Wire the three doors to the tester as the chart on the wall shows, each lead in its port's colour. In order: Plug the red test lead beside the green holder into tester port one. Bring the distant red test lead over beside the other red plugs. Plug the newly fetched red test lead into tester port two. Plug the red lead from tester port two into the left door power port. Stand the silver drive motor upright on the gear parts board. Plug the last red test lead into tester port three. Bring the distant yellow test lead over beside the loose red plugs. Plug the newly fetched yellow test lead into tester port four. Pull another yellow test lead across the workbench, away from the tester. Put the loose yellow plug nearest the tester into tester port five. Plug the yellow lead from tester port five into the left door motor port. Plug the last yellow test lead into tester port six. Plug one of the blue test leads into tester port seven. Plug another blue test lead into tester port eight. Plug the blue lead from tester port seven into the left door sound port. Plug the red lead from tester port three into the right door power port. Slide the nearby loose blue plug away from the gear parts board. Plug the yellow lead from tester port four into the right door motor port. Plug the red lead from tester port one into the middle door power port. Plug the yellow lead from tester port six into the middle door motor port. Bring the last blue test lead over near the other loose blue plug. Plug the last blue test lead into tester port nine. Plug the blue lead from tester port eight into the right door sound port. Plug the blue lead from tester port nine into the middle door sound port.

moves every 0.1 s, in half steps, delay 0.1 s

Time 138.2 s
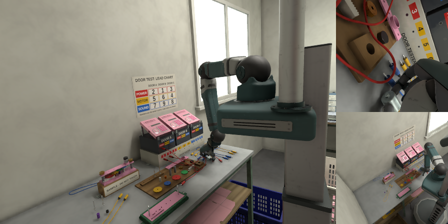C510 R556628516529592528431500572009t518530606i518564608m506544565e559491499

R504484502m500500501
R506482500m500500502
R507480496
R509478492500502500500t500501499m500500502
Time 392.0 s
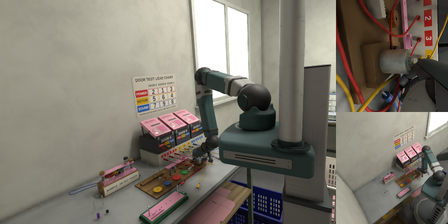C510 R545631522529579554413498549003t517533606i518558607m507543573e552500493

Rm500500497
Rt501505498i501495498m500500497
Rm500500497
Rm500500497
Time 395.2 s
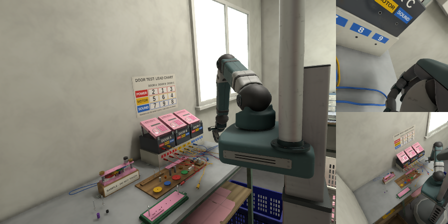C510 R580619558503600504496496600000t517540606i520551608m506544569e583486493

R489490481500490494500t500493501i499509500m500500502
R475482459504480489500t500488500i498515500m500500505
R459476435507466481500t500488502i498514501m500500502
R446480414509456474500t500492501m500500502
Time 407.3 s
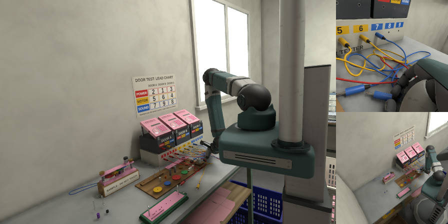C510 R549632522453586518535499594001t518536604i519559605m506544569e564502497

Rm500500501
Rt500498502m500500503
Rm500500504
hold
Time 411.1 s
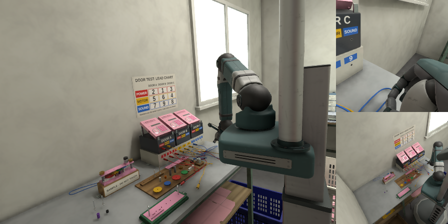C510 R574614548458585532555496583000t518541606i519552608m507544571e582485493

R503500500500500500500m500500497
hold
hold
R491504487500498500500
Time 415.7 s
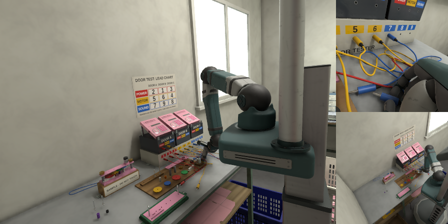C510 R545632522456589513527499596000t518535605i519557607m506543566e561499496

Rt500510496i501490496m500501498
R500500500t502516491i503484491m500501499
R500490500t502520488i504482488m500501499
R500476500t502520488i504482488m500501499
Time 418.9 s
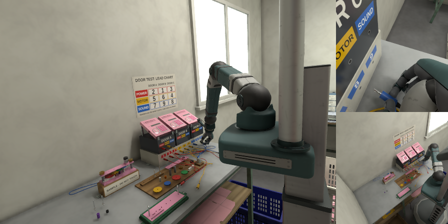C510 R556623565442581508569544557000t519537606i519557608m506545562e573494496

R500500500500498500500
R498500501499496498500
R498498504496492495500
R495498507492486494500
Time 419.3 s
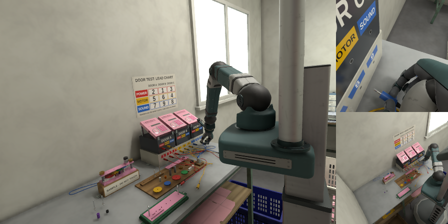C510 R555623566443582504568544559000t519536606i519557608m506546562e573494496

R494498508489480491500
R494498511488480492500
R494496511489482494500
R492498509493488495500
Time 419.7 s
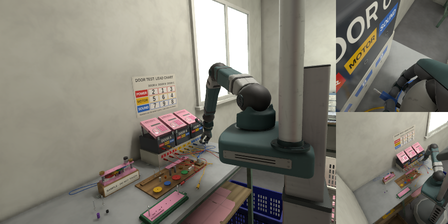C510 R554623567448585491563545563000t519536606i519557608m506546562e572496497

R491500508496494498500
R492500507
hold
hold
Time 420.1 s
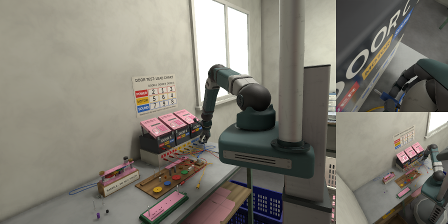C510 R553623568449585488562546564000t519536606i519557608m506546562e572497497

hold
hold
hold
hold
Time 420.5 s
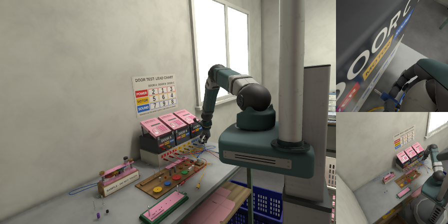C510 R553623568449585489562546564000t519536606i519557608m506546562e572497497

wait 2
R500500503499496498500
R500498506
R497498505499498498500
R494500505
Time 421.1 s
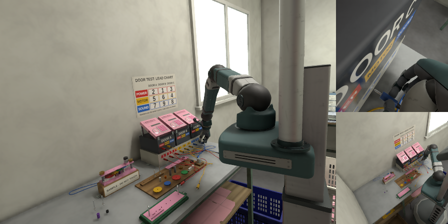C510 R553623569449585487561546565000t519536606i519557608m506546562e572498498

R494500505
R495500504
R497500503
R497500503
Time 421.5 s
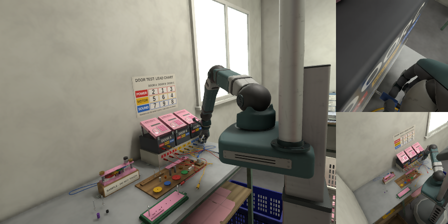C510 R552623570449585487561546565000t519536606i519557608m506546562e571499498

Rt501510495i501489493
Rt502512494i502487492
Rt502515492i503486491
R500500503499500498500t503517490i504484489
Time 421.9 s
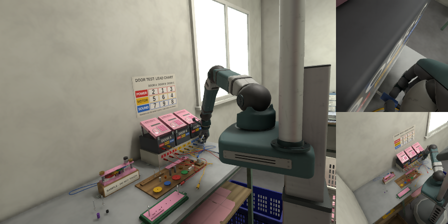C510 R552623570449585487560546565001t518535606i518556608m506546562e571499498

Rt503519489i504483488
R501500502500500500500t503521487i504481486
hold
hold
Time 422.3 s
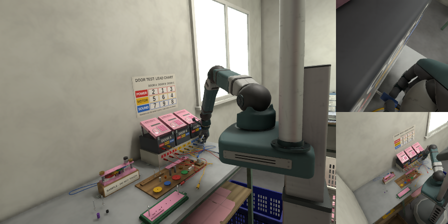C510 R552622570449585486560546565000t518536606i519556608m506546562e571499498

Ri504481486
hold
R497498505494500500500
R492496509483502499500
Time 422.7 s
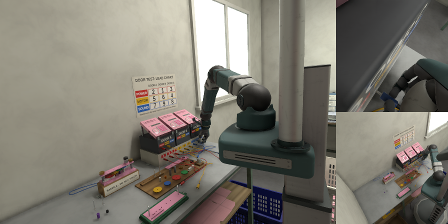C510 R552622570450585485560547564000t518536606i519556608m506546562e571499498

R489496515485502498500
R488496516494500500500
R488498513504500502500
R486500515508500501500
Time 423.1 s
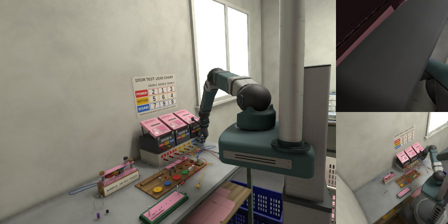C510 R550622571450584481561550561000t517537606i518557608m506546562e570502499

R488502516510500502500
R492502512510500502500
hold
hold
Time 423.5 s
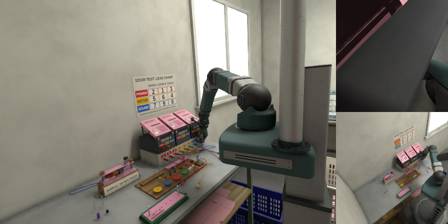C510 R549622572449585485561548563000t517537606i518556608m506546562e570501498

R495500510503498500500
Rt502513492i503487491
R498500507t501503498i501496498
R498500504500500500500t500498500i500501500
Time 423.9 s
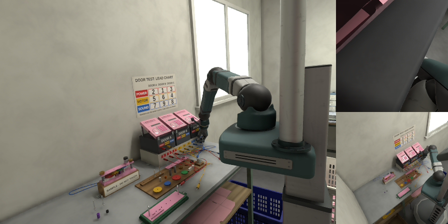C510 R549622572449585486560547564000t517536606i518556608m506546562e570501498

R500500503t500496501i499504500
Rt500494501i499508500m500500501
Rt501492501i499509499m500499505
Rt501496500i500505499m500499506
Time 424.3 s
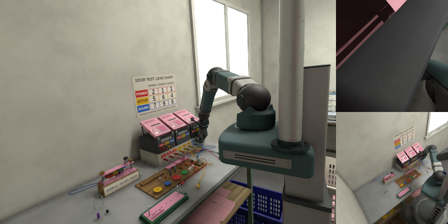C510 R549622572449585486560547564008t516531607i518562608m506546563e570501498

Rm500500506
Rm500500506
R502500499i500499500m500499505
Rm500499504
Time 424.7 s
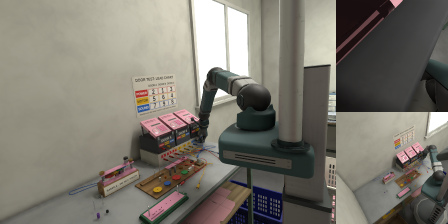C510 R549622572449585486561547564012t517528607i518566607m506544572e570501498

hold
hold
R510486499500502500500m500500501
R524472497500504500500
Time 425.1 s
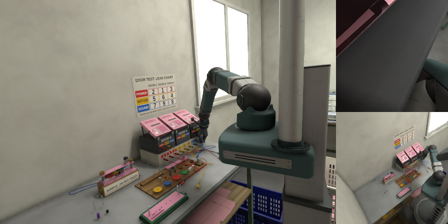C510 R551621572449585487561547564011t517528607i518565607m506544574e570500498

R538462488500506500500
R543462479500508500500
R538468477500506500500
R528476481499504498500
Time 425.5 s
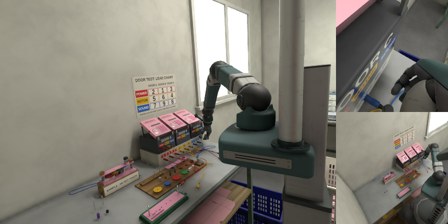C510 R558614569448585489564547561011t518528606i518565607m506544574e575491495

R516488488
hold
hold
hold
hold
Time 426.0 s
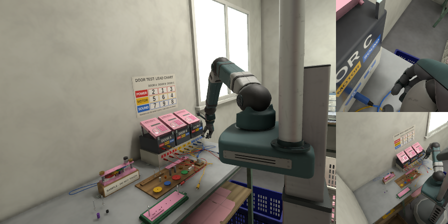C510 R560613567448585489564547560011t518528606i518565607m506544574e576489495

R500498500500502500500
R497498500
R497500500500500500500
hold
hold
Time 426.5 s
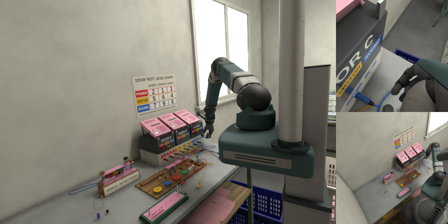C510 R560613567448585489565547560011t518528606i518565607m506544574e576489495

hold
R509492492500502500500t499496500i499505500
R517482483
R525474473
R528466471503494497500i500501500
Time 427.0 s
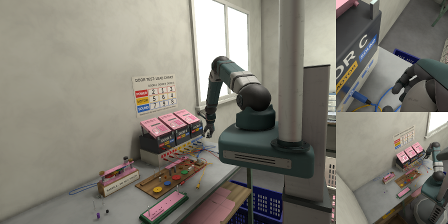C510 R562610565448585490565547560016t517525606i517569607m506544574e577485493

R525456468512470489500
R522448465520444480500
R522456462526428472500
R523472459528420465500
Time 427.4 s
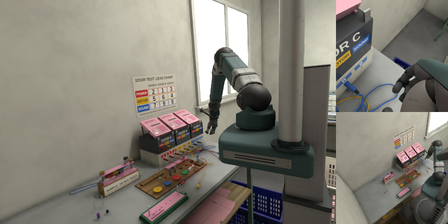C510 R569600557464592486545530584017t517525606i517570608m506544574e580473485

R520488459528418459500
R520496459529420454500
R520500459529424451500
R521502458529426448500
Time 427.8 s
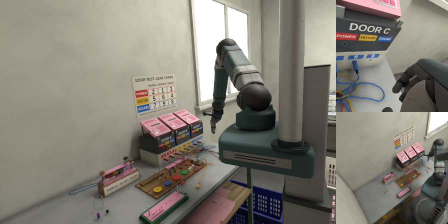C510 R575599549501600497495503600017t517525606i517570608m506544574e581468480

R520506459526430445500
R518512460526436445500
R513512470520452456500
R510510481513468470500
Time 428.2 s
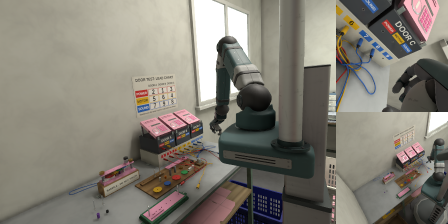C510 R580600542533592523452496588017t517525606i517570608m506544574e580468480

R505504490507484483500
R502502496
hold
hold
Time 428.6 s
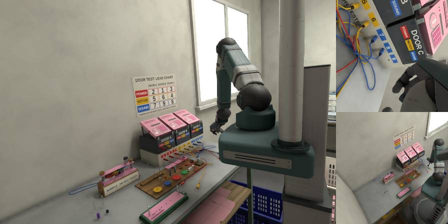C510 R580601541538588528445497584017t517525606i517570608m506544574e580468481

R500500497492492494500t499489503i498511504
R501500492480482483500t499485511i498519516
R500500484465466472500t499482516i499515515
R499500477451452465500t499489512
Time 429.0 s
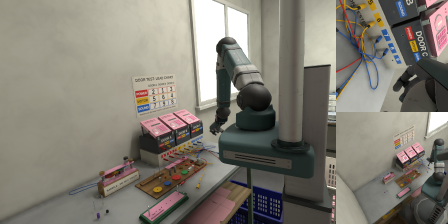C510 R581601539545587522436514575040t516510617i515587622m506544574e580466479

R499500474442442463500i500502502
R500500473440436468500
R502500472439432473500t500499500
R501500470438428480500t500499500
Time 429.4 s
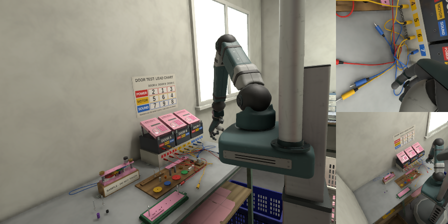C510 R581601534557581511421551534046t515505623i515589624m506544574e578466479

R501502470436428487500
R501502470435428496500
R503502470436430503500
R503506470435430511500
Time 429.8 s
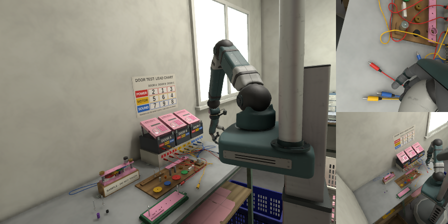C510 R582601526558582505427554459047t515504623i515589624m506544574e576473485

R504518468432432519500
R502536469432438525500
R502562472434444531500
R500580473440452534500
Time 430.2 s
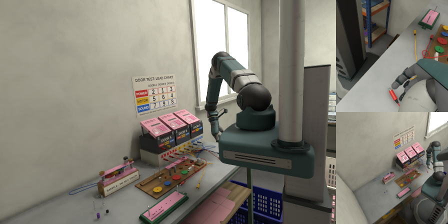C510 R582608520543589488452512413047t515504623i515589624m506544574e575492496

R502572477453468528500
R500550484469480519500
R498524491487490509500
R499508496
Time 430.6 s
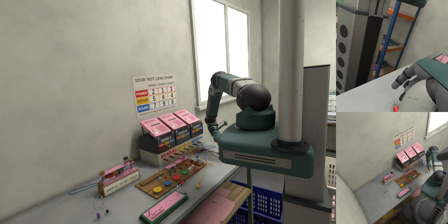C510 R582619516533590472468483407047t515504623i515589624m506544574e575510501

R500502500500500500500
hold
R500500500
R500500500
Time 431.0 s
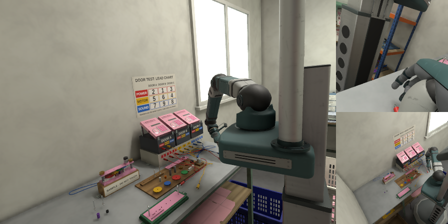C510 R582619516533590472468482407047t515504623i515589624m506544574e575510501

R500512500
R501524502
R503530503
R507530508500502500500
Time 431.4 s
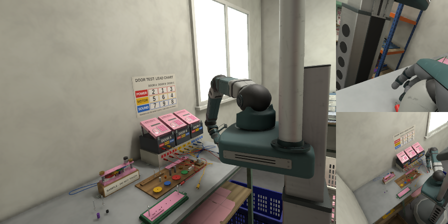C510 R582623516533590471468482407047t515504623i515589624m506544574e576514502

R514518517500504500500
R524506527500508500500
R526502533500508500500t498499500
R525502534500508500500
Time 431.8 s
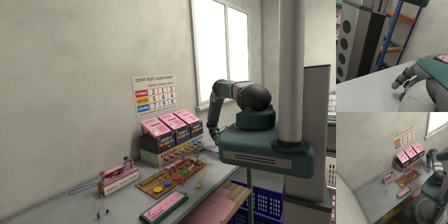C510 R586625521531590470464482409047t515505623i515589624m506544574e579520503

R519502534
R517502535500504500500t498498500
R512502529500504500500
R508502522t498497500
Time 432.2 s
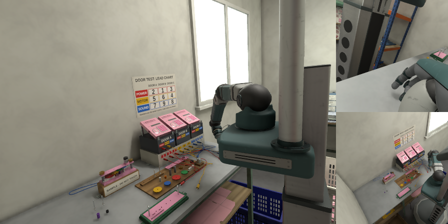C510 R590625527530590469461482410045t514506623i515589624m506544574e582527503

hold
R501502504
R500502500500500500500t499496500
R500502500
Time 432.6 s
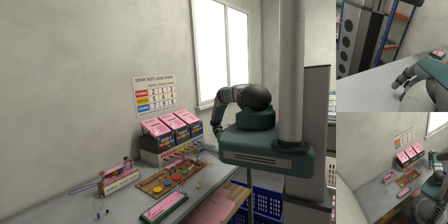C510 R590625529530590469460483410046t514506623i515589624m506544574e583529503

Rt499497499i500499498
R498492501t501505494i501489485
R498480501t501510485i501488484
R493478501503498500500t502511485i501491488
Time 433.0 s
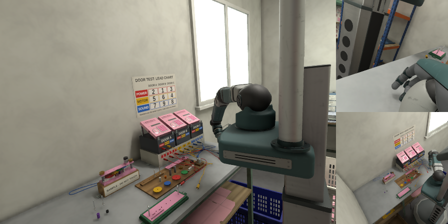C510 R590624529530590469460483410039t515508620i515580615m506544574e583527503

R486486502506496500500t501510489i501491496
R473496508507492502500t501510495i501489499
R461502513510490502500t501511499i500495500
R461506516511490501500t501509500i500495500
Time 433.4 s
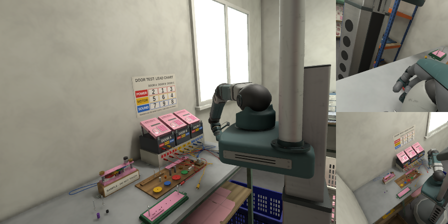C510 R585622531531592476465487407017t517524606i517568608m506544574e579523503

R468504512508492501500t500499500i501497499m500500499
R468506512510492502500t499493500i500499500m499500500
R459508514513490502500t500500499i500499500m499500500
R458510513513490502500t501503500m500500501
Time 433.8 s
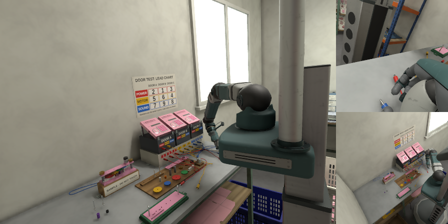C510 R578624534532593483470493405017t516523607i518566608m506544574e573521502

R464508510511490504500
R478506508507494502500t501503500
Rt500506497i501492497m500500498
Rt500500499i500499500m500500499
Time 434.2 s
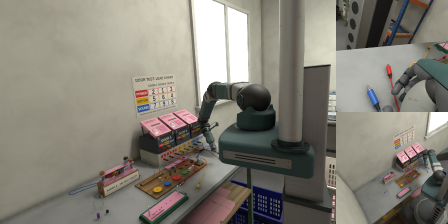C510 R571625536531595491476499403012t518528607i517565608m506543575e569521502

Rt500499500
Rt500499501m500500501
hold
hold
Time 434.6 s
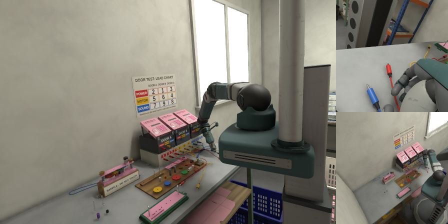C510 R572625536531595491475499403010t517529606i518564608m506543574e570521502

R506502498
R516506494500502500500
R525514489500506500500
R529520488500506500500
R522524489500504500500
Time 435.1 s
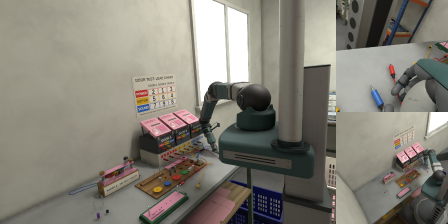C510 R576628534531595490472499404010t517529606i518564608m506543574e573521502

R512524495
R503520497
R500514500
hold
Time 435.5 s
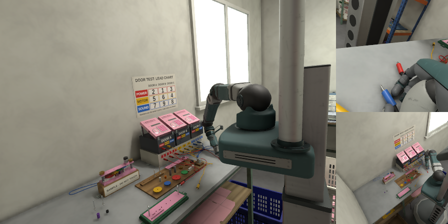C510 R578632534530595490471499404010t517529606i518564608m506543574e574524502

hold
R501502502500502500500t500501501i500498500
R505502503t500504501i501495500
R508502503500502500500
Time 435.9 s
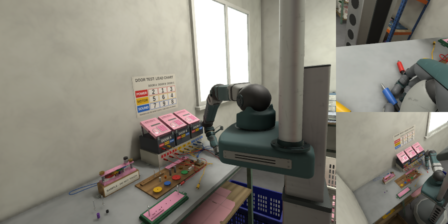C510 R578632534530595490471499404005t518532606i518562608m506543574e574524502

R508502503500502500500t500503501i501495500
R508502503500502500500t500501501i500498500
R508502503500502500500t500498500i500499499
Rt500500499i500497498m500500497
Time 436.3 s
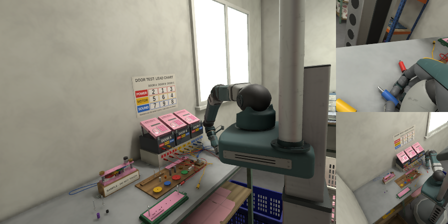C510 R580632535530595490469499405003t518534606i518560608m506543574e575525502

Rt501502498i501495497
Ri501496498m500500497
Rt501504499i501496499m500500497
Rt500501500i500498500m500500497
